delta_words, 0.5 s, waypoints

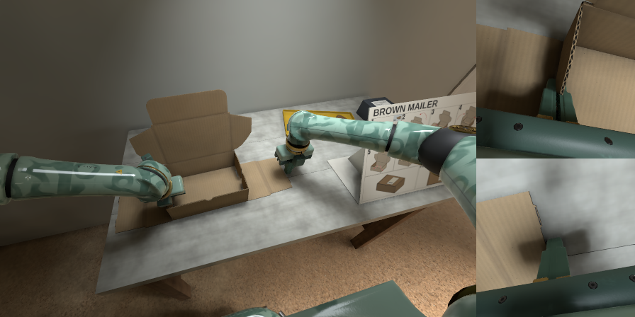R 181 541 423, 0 100 3, 96 -1 27, 0. L -219 534 319, -11 91 39, 96 0 27, 2. Base. Head -14 49. Camera 553, 0 75 66, 100 0 0

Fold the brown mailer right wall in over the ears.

R left 9 down 1 away 3 tipaway 0 L left 1 down 11 near 1 tipaway 0 close 2 B500500500
